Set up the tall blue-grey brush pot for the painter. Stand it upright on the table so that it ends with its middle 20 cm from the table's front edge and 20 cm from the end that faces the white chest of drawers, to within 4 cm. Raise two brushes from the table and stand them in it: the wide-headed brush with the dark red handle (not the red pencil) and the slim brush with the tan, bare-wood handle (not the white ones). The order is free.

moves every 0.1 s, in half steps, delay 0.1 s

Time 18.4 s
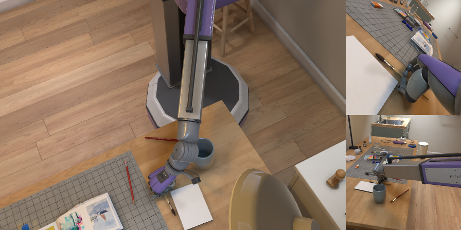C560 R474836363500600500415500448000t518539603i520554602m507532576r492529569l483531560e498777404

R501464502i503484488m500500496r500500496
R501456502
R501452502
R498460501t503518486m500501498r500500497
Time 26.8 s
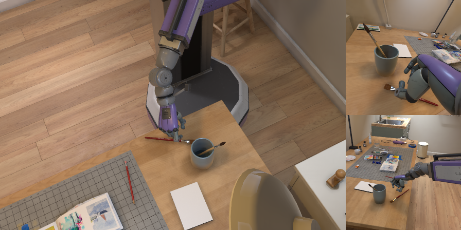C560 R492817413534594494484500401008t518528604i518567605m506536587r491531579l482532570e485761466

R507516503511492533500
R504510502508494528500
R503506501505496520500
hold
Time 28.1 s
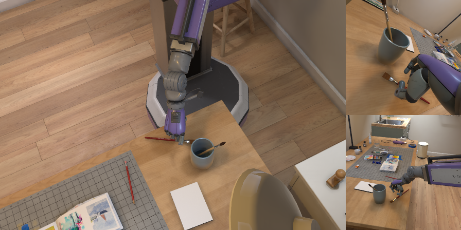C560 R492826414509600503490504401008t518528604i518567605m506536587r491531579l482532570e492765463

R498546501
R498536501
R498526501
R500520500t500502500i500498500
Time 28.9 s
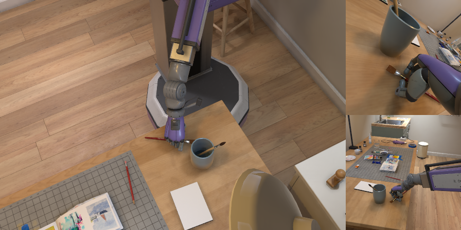C560 R491837414509600502490503401002t518532604i519563603m506536587r491531579l482532570e492773462

R501504502t500501500i500497501
Rt500502501i500497501
Rt500503500i500497500
Rt500504500i500496500
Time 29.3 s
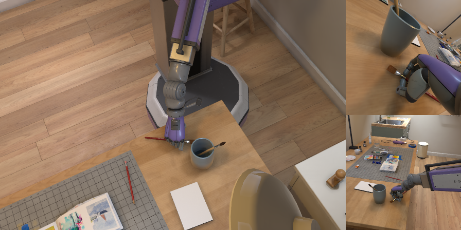C560 R491837414509600502490503401000t518534604i519560603m506536587r491531579l482532570e492773462

hold
Rt500501500i500500501
Rt501506497i501494497m500500498r500500497l501500499
Rt502513492i503488492m500498496r500499496l501499496
Rt503518488i504484488m500498496r500499496l502499496
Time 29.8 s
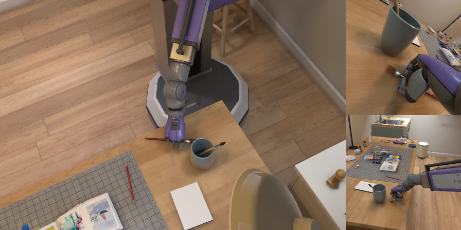C560 R491837415509600503490503401000t518537603i519556602m506535585r491531577l482532569e492774462

Rt502517489i503485489m500498496r500499496l502499496
Rt502519488i503485490m500498496r500499496l502500496
Rm500499496r500499496l501499496
Rm501499496r500499496l501499496
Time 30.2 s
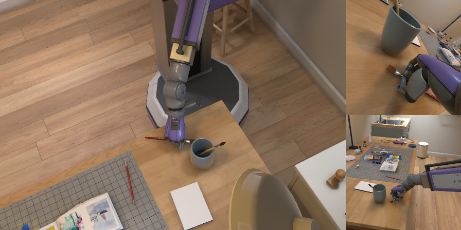C560 R491837415509600502490503401000t518538603i520555602m506533580r492530573l484531563e492774462

Rm501499496r500499496l500499496
Rm500499496r500499496
R500496500m500499496r500499496
R500486500m500499496r500499496l501501498
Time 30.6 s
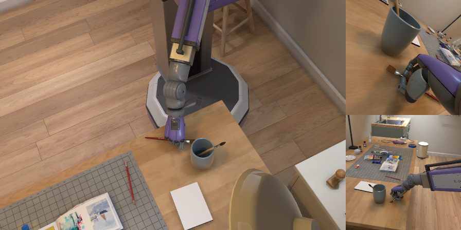C560 R491836415509600503490503401000t518538604i520555602m507532575r492528569l483530559e492773462

R500472500
R500462500t502519486m500500497r500500496l500501499
R500454500
R500454500
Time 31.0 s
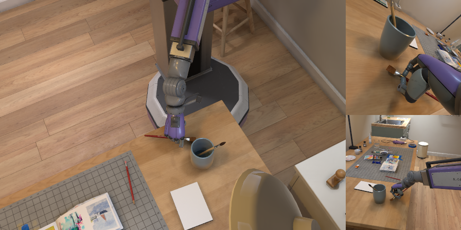C560 R491829415509600503490503401000t518538604i520555603m507532571r492528566l483531557e492767463

R501470502m500501498r500501498
R500488500
hold
R500500500
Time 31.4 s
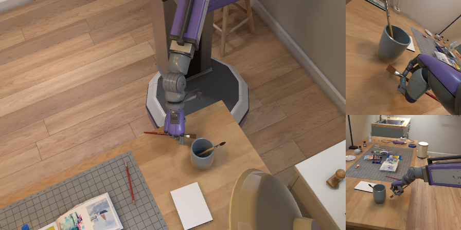C560 R491825415509600503490503401000t518539604i520555603m507532569r492529565l483531557e492764463

hold
hold
hold
R500500500
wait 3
R500492500498502492500
R498484501495504484500
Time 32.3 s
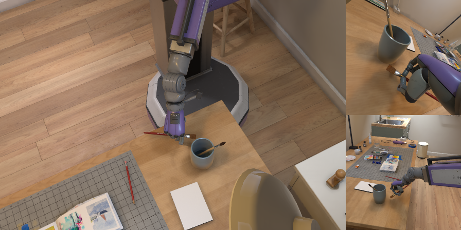C560 R492825414511599502490503401000t518539604i520555603m507532569r492529565l483531557e491764463

R497474502495508475500
R496468500493508469500
R494462501491508466500
R494460501490508464500
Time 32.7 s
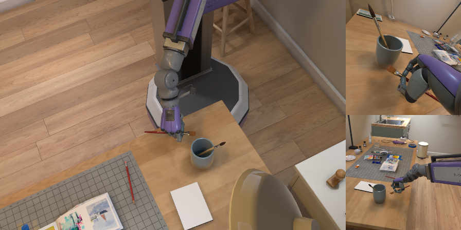C560 R491818414532595496485501401000t518539604i520555603m507532569r492529565l483531557e484761466

R495460499492508463500
R496458498492508463500
R496456498492510463500
R496456498492510463500
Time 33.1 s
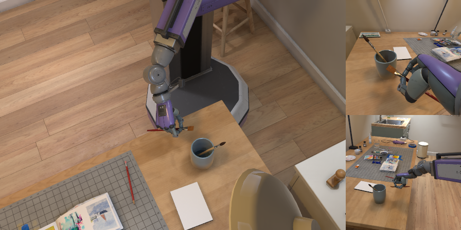C560 R491809414555582487478500402000t518539604i520555603m507532569r492529565l483531557e477760468

R498454497490508464500
R500452496491508466500
R500450493493510465500
R501448490492510463500
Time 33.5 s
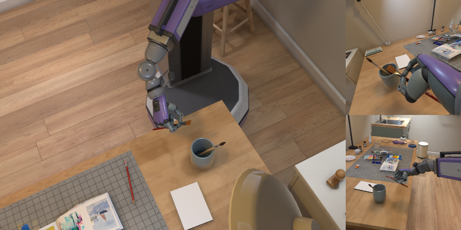C560 R492798412573564479472500404000t518539604i520555603m507532569r492529565l483531557e472758471

R503444489490508464500
R503442489490508464500
R506440487492508463500
R510438482492508463500
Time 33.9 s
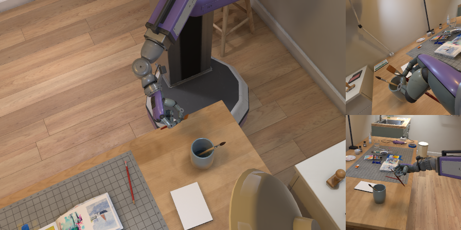C560 R493784409586541470466502406000t518539604i520556603m507532569r492529565l483531557e470757471

R514438477490510464500
R519436473490510464500
R525438464492510463500
R534448456492510463500
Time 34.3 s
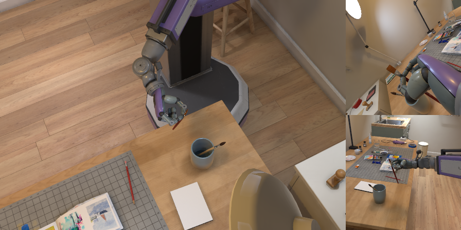C560 R497770403591516462461506408000t518539604i520556603m507532569r492529565l483531557e473755469

R543474451490510464500
R544502453491510466500
R532518467495508473500
R515522486498506480500
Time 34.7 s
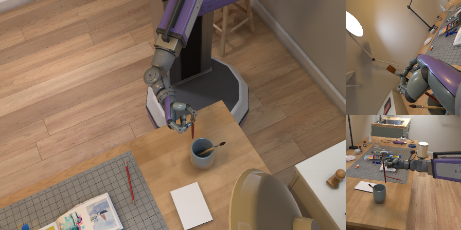C560 R504767394590492456457511410000t518539604i520556603m507532569r492529565l483531557e481762462

R506514499498504489500
R503504501
hold
hold
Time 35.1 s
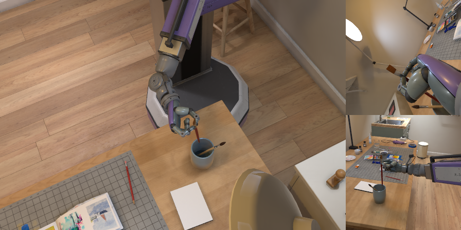C560 R505769393588487455456513411000t518539604i520556603m507532569r492529565l483531557e482765462

R499518503
R499538505501500502500
R499556505
R499566503
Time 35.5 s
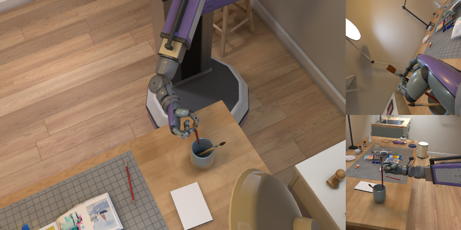C560 R505776394588488455456513411000t518539604i520556603m507532569r492529565l483531557e482771462

R499572503
R499570503
R499562503
R500550500
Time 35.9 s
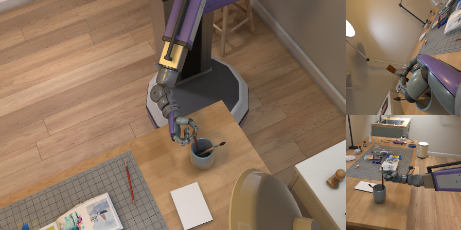C560 R505791395588488455456513411000t518539604i520556603m507532569r492529565l483531557e481783462

R500538500
R501528502t503519485i503485489r500500498l501500500
hold
R500502500
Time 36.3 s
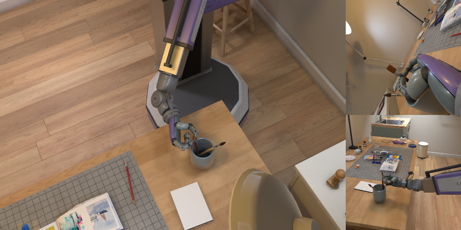C560 R505797395588488455456513411000t518539604i520556603m507532569r492529564l483531557e481789461

hold
hold
Rt502515490i503488492
R498498501t500505497i501496498r500500499
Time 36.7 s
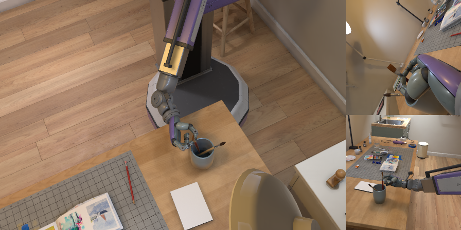C560 R505797395588488455456513411000t519539603i519556603m507532569r492529564l483531556e481789461

R497498502t500499500i500501500r500500501
Rr499500500
R499498503t500499499i500501500r500500499
R495498503t500497500i500503501m500500503r500500502l500500502
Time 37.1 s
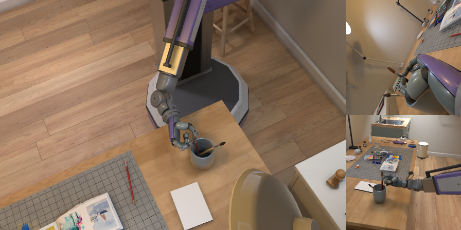C560 R504797395588488455456513411000t518538603i519557603m507532570r492529565l483531557e481789461

R484496508t500494502i499506502m500501508r500501505l499500505
R469490514t499491501i498509502m499503510r499501506l499501510
R450480518t499490501i498511501m499502509l499501507
R436474518t498490500i498511500m500502506r499500503
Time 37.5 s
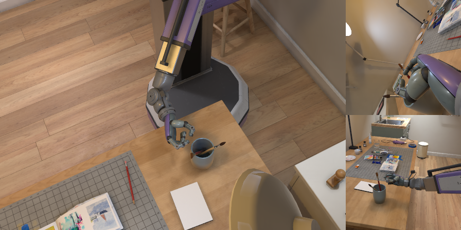C560 R498795397588488455456513411006t518529604i518565605m506535579r492530571l482531564e475787464

R432470515t498489502i498511500m500501503r500501503l500501502
R434472511503500501500t498488503i498511501m500501503r500501503l500501502
R447476509t499492502m500501503r500501503l500501502
R463484508500500500500t500496501m500501504r500501503l500501502
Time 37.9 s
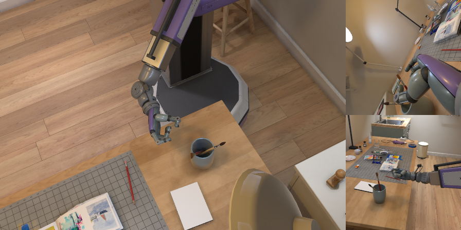C560 R484789400588489455456514411026t516516607i516579606m506536583r492530575l482532566e464781466

R481490504m500501503r500501503l500500504
hold
hold
hold
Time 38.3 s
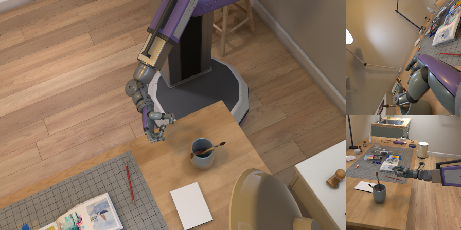C560 R482788401588489455456513411028t516515607i516580606m506537586r492531578l481532570e462781466

Rl501500501
hold
hold
hold
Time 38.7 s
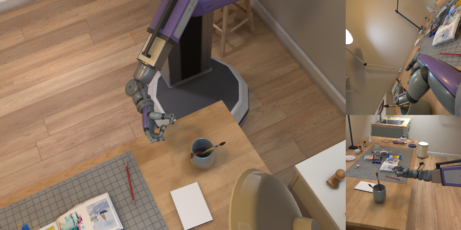C560 R482788400588489455456513411028t516515607i516580606m506537586r492532578l482532570e462781466

hold
hold
hold
hold
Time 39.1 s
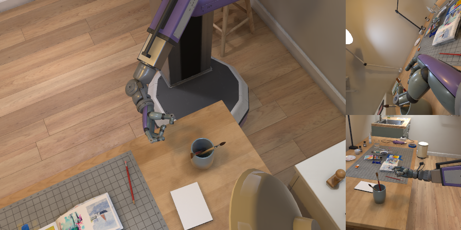C560 R482788400588489455456513411028t516515607i516580606m506537586r492532578l482532570e462781466

done
